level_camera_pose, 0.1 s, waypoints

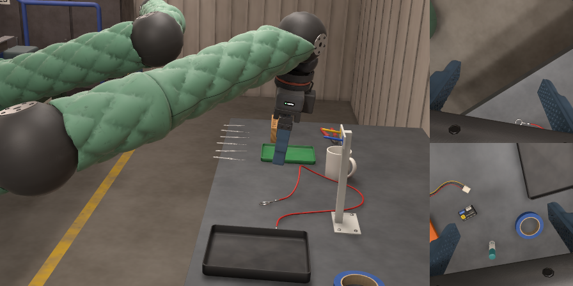R 132 377 1013, -9 99 12, 15 -10 98, 103. L -176 439 1725, 0 100 0, 83 0 56, 91. Camera 755, 1 35 94, 100 -2 0
R533594503491599512515490598103 L456610681500600500583500556091

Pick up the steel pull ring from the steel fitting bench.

R533594505488598514514487598099 L466615676500600500591500541088
